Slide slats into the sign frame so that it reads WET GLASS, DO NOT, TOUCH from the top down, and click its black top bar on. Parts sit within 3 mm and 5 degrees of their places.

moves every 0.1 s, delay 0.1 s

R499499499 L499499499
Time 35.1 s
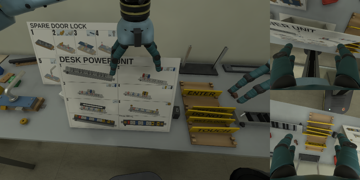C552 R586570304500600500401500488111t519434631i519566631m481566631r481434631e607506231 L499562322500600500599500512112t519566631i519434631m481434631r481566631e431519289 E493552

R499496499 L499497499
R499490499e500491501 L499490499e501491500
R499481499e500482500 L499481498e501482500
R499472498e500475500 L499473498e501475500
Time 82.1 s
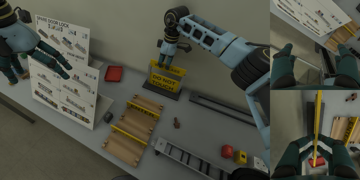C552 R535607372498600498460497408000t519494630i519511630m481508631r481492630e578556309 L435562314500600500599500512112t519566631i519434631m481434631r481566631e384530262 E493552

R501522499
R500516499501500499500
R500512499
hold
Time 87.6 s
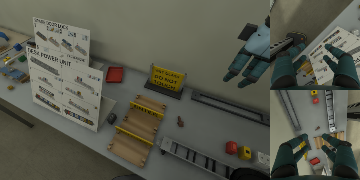C552 R570563313500600500438500421035t519474631i519526631m481526631r481474631e622543269 L390563303500600500468500595048t519532631i519468631m481468631r481532631e374542236 E493552

B508539474
B509544472
B510548469
B511552467
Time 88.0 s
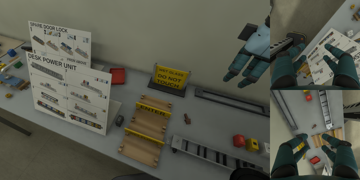C552 R570563313500600500438500421035t519474631i519526631m481526631r481474631e623543269 L390563303500600500468500595048t519532631i519468631m481468631r481532631e375542235 E493552

B512555465
B513559462
B514562460
B514564459
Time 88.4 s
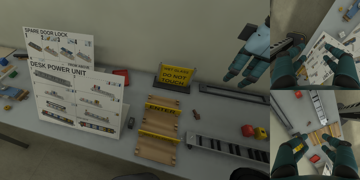C552 R570563313500600500438500421035t519474631i519526631m481526631r481474631e623543270 L390563303500600500468500595048t519532631i519468631m481468631r481532631e376542235 E493552

B515566458
B515568456
B516569455
B516570454
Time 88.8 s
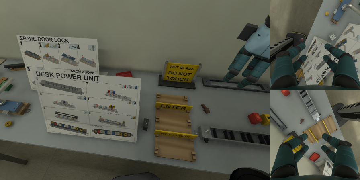C552 R570563313500600500438500421035t519474631i519526631m481526631r481474631e624543270 L390563303500600500468500595048t519532631i519468631m481468631r481532631e376542234 E493552

B516571454
B516572454
B516571454
B516571454
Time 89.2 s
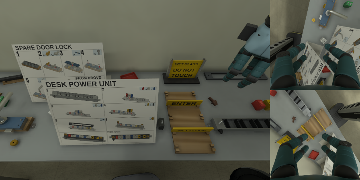C552 R570563313500600500438500421035t519474631i519526631m481526631r481474631e624543270 L390563303500600500468500595048t519532631i519468631m481468631r481532631e376542234 E493552

B516570455
B515569456
B515567457
B515565458
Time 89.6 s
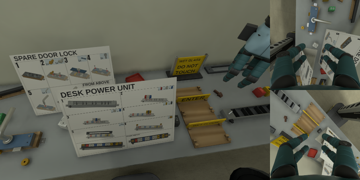C552 R570563313500600500438500421035t519474631i519526631m481526631r481474631e624543270 L390563303500600500468500595048t519532631i519468631m481468631r481532631e376542234 E493552

B514563459
B513560461
B512557463
B512554465
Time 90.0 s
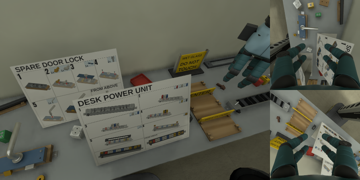C552 R570563313500600500438500421035t519474631i519526631m481526631r481474631e624543270 L390563303500600500468500595048t519532631i519468631m481468631r481532631e376542235 E493552

B511550468
B510546470
B508542473
B507538476
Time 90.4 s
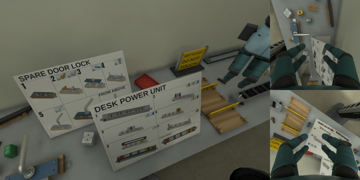C552 R570563313500600500438500421035t519474631i519526631m481526631r481474631e624543269 L390563303500600500468500595048t519532631i519468631m481468631r481532631e375542235 E493552

B507533479
B506528482
B504523485
B503518488
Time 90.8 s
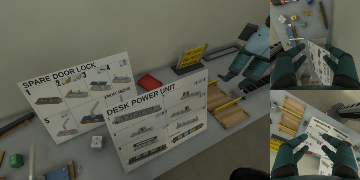C552 R570563313500600500438500421035t519474631i519526631m481526631r481474631e623543269 L390563303500600500468500595048t519532631i519468631m481468631r481532631e374542236 E493552

B503513492
B502507495
hold
hold
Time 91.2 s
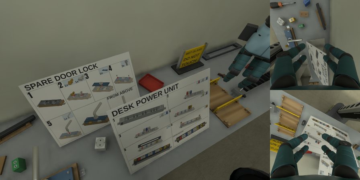C552 R570563313500600500438500421035t519474631i519526631m481526631r481474631e622543268 L390563303501600500468500595048t519532631i519468631m481468631r481532631e373542236 E493552

hold
hold
hold
hold
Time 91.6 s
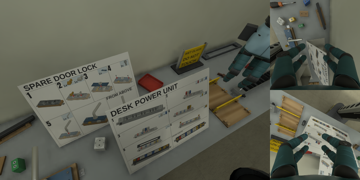C552 R570563313500600500438500421035t519474631i519526631m481526631r481474631e621543268 L390563303500600500468500595048t519532631i519468631m481468631r481532631e372542236 E493552

E512499
E539498
E572497
E600496
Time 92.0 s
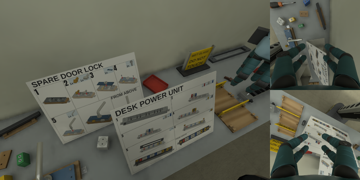C552 R576563307500600500432500427035t519474631i519526631m481526631r481474631e624543258 L396563311500600500476500597048t519532631i519468631m481468631r481532631e373542247 E498552

E610495
E601496
E572497
hold
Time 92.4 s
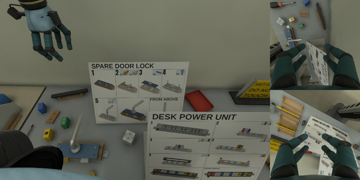C551 R601564267500600500407500463035t519474631i519526631m481526631r481474631e623543202 L440563348500600500520500598048t519532631i519468631m481468631r481532631e392542299 E523551

hold
hold
hold
hold
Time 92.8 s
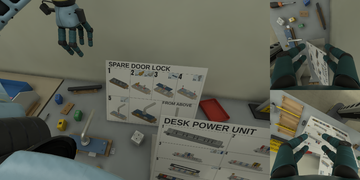C551 R604564257500600500404500471035t519474631i519526631m481526631r481474631e620543191 L451563353500600500529500596048t519532631i519468631m481468631r481532631e399542309 E529550

hold
L498499500
L491500506500496500500
L481501513500492500500e497499496
L472505521500486500500e496499495
L466511525501483500500e495503495
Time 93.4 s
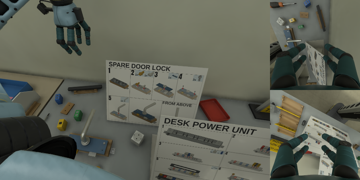C551 R604564257500600500404500471035t519474631i519526631m481526631r481474631e619543191 L447564356500600499523500597048t519532631i519468631m481468631r481532631e398542308 E529550

L465521526501484500500
L467532524501487501500
L473545520500490501500
L479554515500492501500
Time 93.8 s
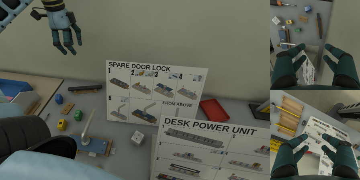C551 R604564257500600500404500471035t519474631i519526631m481526631r481474631e620543191 L435572365501600499505500600048t519532631i519468631m481468631r481532631e396545306 E529550

L484560511501494500500
L486562509501495500500
L488563508501495500500
L488563508501495500500
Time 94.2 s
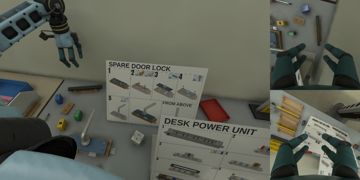C551 R604564257500600500404500471035t519474631i519526631m481526631r481474631e620543191 L430593370500600499497501600048t519532631i519468631m481468631r481532631e394550304 E529550

L489563507501495500500
L489562507502496500500
L491556505502497500500
L494549503501497500500
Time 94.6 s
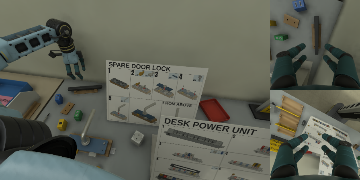C551 R604564257500600500404500471035t519474631i519526631m481526631r481474631e620543190 L426615373500600499491501600048t519532631i519468631m481468631r481532631e394552304 E529550

L497539501
L498531500
L499519499
hold
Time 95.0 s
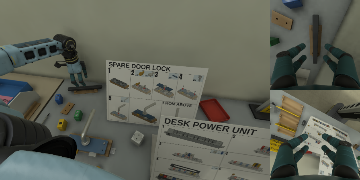C551 R604564257500600500404500471035t519474631i519526631m481526631r481474631e620543190 L424630374500600499489501599048t519532631i519468631m481468631r481532631e396553306 E529550

hold
hold
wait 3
L501499500
hold
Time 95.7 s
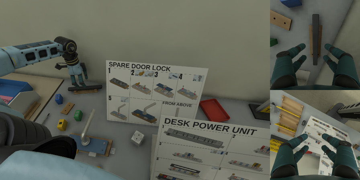C551 R604564257500600500404500471035t519474631i519526631m481526631r481474631e620543190 L424630373500600500489500599048t519532631i519468631m481468631r481532631e396553306 E529550

hold
hold
L500508499t500495500i500506500m500506500r500494500
L500516499
L500523500501501500500t500495500
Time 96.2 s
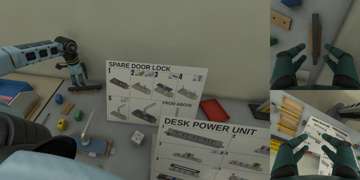C551 R604564257500600500404500471035t519474631i519526631m481526631r481474631e620543191 L425631374500600500489500599047t519532631i519468631m481468631r481531632e396553307 E529550

L500524500t500495500i500506500m500506500r500494500
L500521499t500495500i500506500m500506500r500494500
L500518498t500495500i500506500m500506500r500494500
L500513498t500495500i500506500m500506500r500494500
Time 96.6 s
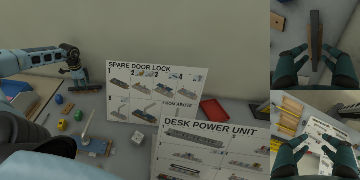C551 R604564257500600500404500471035t519474631i519526631m481526631r481474631e620543190 L425639374500600500490500600033t519525631i519476631m481476631r481524632e398554309 E529550

L500509499t500495500i500506500m500506500r500494500
Lt500495500i500506500m500506500r500494500
Lt500495500i500506500m500506500r500494500
Lt500495500i500506500m500506500r500497500
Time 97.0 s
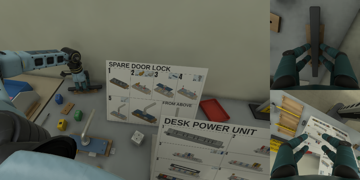C551 R604564257500600500404500471035t519474631i519526631m481526631r481474631e620543190 L425643374500600500490500599021t519519631i519482632m481482631r481517632e399554310 E529550

Lt500497500i500501499m500501499r500499499
Lt500490496i500516493m500516493r500483493
L500498499t500481490i500530483m500530483r500468482
L500490499t500474485i500540473m500539473r500460473
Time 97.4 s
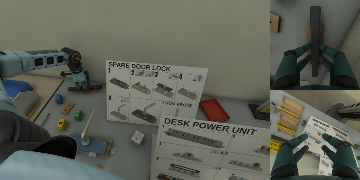C551 R604564257500600500404500471035t519474631i519526631m481526631r481474631e620543191 L425643374500600500490500599015t519516631i519484631m481484631r481516631e399554310 E529550

L500479499i500539474m500539474r500461474
L500466499t500476487
L500456498r500462475
L502446498t500477488
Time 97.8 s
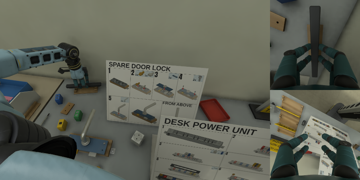C551 R604564257500600500404500471035t519474631i519526631m481526631r481474631e620543190 L425635374500600501490499599013t519514630i519485631m481485631r481514631e397554308 E529550

L504440497
L505436497
L506435497499501500500
L506435496
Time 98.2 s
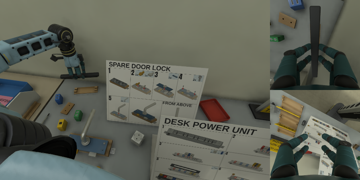C551 R604564257500600500404500471035t519474631i519526631m481526631r481474631e620543191 L426615373500600501490499599013t519514630i519485631m481485631r481514631e394553304 E529550

L506435496
L506435496499501501500
L507435496
L511436494
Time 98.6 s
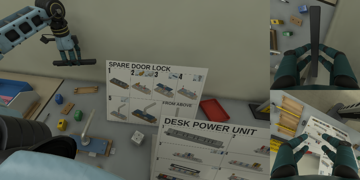C551 R604564257500600500404500471035t519474631i519526631m481526631r481474631e620543191 L428592372500600501491499600013t519514630i519485631m481485631r481514631e394550304 E529550

L517438491499501500500
L528445486499502500500e513482512
L538453482499503500500
L547467477500503500500
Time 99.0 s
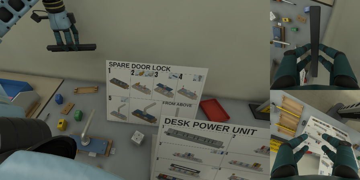C551 R604564257500600500404500471035t519474631i519526631m481526631r481474631e620543191 L435571369500600501493499600013t519514630i519485631m481485631r481514631e398546308 E529550

L554479474500504500500
L558490472499504500500
L559496472499503500500
L557499473499503500500
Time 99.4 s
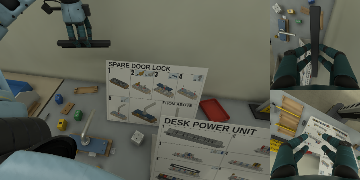C551 R604563257500600500404500471035t519474631i519526631m481526631r481474631e620543191 L453564361499600501497499600013t519514630i519485631m481485631r481514631e402540312 E529550

L553500474e520486513
L544500479499502499500
L532500483499502499500
L518500490
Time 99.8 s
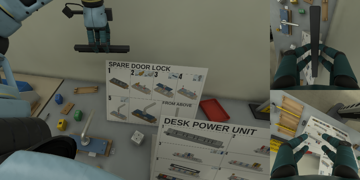C551 R604564257500600500404500471035t519474631i519526631m481526631r481474631e619543191 L471564353499600501499499600013t519514630i519485631m481485631r481514631e409536317 E529550

L508500495
hold
hold
hold
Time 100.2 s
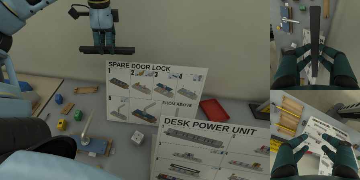C551 R604564257500600500404500471035t519474631i519526631m481526631r481474631e619543190 L474564351499600500501500600013t519514630i519485631m481485631r481514631e411535318 E529550

hold
B501497500
B503490500
B505483501
B508476501
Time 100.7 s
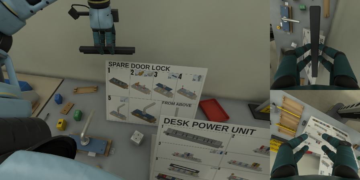C551 R604563257500600500404500471035t519474631i519526631m481526631r481474631e621543190 L475564351500600500501500600013t519514630i519485631m481485631r481514631e412535318 E529550

B510470501
B512464501
B513458502
B515452502
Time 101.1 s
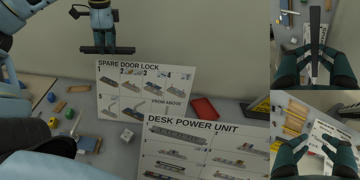C551 R604564257500600500404500472035t519474631i519526631m481526631r481474631e620543190 L475564351500600500501500600013t519514630i519485631m481485631r481514631e412535318 E529550

B517447502
B519443502
B520439503
B520436503
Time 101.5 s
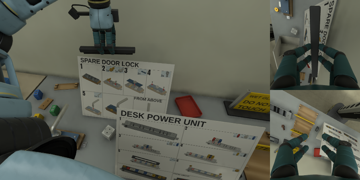C551 R604563257500600500404500471035t519474631i519526631m481526631r481474631e620543191 L475564352500600500501500600013t519514630i519485631m481485631r481514631e412535318 E529550

B521433502
B522431502
B522430503
B522430503
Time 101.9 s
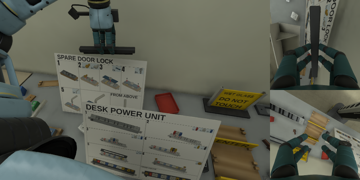C551 R604563257500600500404500471035t519474631i519526631m481526631r481474631e620543191 L474564351500600500501500600013t519514630i519485631m481485631r481514631e411535318 E529550

B523431503
B523432503
B521433503
B520435502
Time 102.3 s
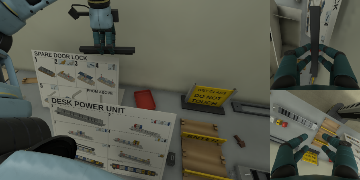C550 R604564257500600500404500471035t519474631i519526631m481526631r481474631e619543191 L474564351500600500501500600013t519514630i519485631m481485631r481514631e411535318 E529550

B520438502
B519442502
L498500500 B517447502
B515452502
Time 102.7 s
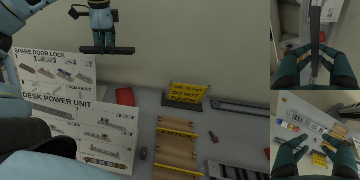C550 R604564257500600500404500471035t519474631i519526631m481526631r481474631e619543191 L474564351499600500501500600013t519514630i519485631m481485631r481514631e410535318 E529550

B514457502
B512462502
B510469501
B508476501
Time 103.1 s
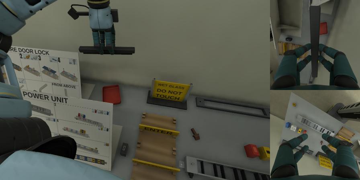C551 R604564257500600500404500471035t519474631i519526631m481526631r481474631e619543191 L474564351499600500501500600013t519514630i519485631m481485631r481514631e410535318 E529550

B506482500
B503489500
hold
hold
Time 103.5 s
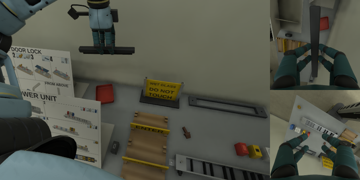C551 R603564257500600500404500471035t519474631i519526631m481526631r481474631e618543191 L474564351499600500500500600013t519514630i519485631m481485631r481514631e410535318 E529550

hold
Lt500478489i500539473m500539473
hold
hold
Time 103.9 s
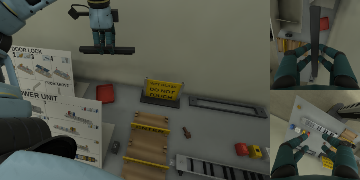C551 R604563257500600500404500471035t519474631i519526631m481526631r481474631e620543190 L474564351500600500501500600013t519514630i519485631m481485631r481514631e411535318 E529550

hold
hold
L500500499
L507506500500501500500
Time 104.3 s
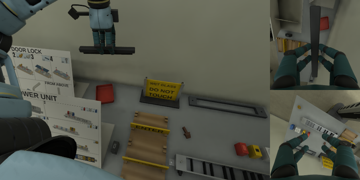C551 R604564257500600500404500471035t519474631i519526631m481526631r481474631e619543191 L474564351500600500501500600013t519514630i519485631m481485631r481514631e411535318 E529550

L516514501
L527523502500502499500
L536531502500503498500
L542536502500504498500
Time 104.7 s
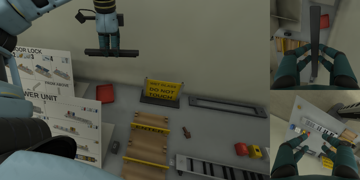C551 R604564257500600500404500471035t519474631i519526631m481526631r481474631e619543191 L479568352500600500502500600013t519514630i519485631m481485631r481514631e414535320 E529550

L544538502500505498500
L546538503500505498500
L547538503500504498500
L549535503500504497500
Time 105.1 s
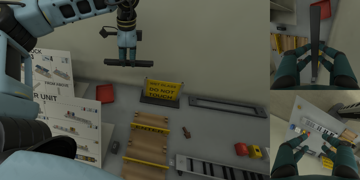C551 R604564257500600500404500471035t519474631i519526631m481526631r481474631e619543190 L495581353501600499507501600013t519514630i519485631m481485631r481514631e424536325 E529550

L551531503500505497500e543505512
L555523504501505497500
L557515504501505497500
L556508504501505497500
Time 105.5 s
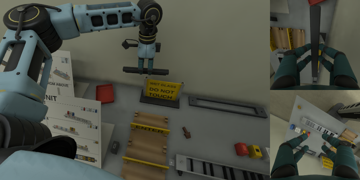C551 R604563257500600500404500471035t519474631i519526631m481526631r481474631e619543190 L513593355503600498513502599013t519514630i519485631m481485631r481514631e439538330 E529550

L551505503500505497500
L538507502501504497500
L525511501
L512509501
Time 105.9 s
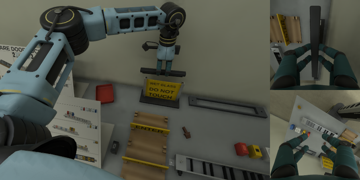C551 R604564257500600500404500471035t519474631i519526631m481526631r481474631e619543190 L531596357505600497518502598013t519514630i519485631m481485631r481514631e456540331 E529550

hold
hold
hold
hold
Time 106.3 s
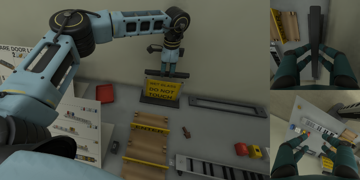C551 R604563257500600500404500471035t519474631i519526631m481526631r481474631e619543190 L534598357506600498519500598013t519514630i519485631m481485631r481514631e459541331 E529550

hold
L498499499
L497499499
hold
hold
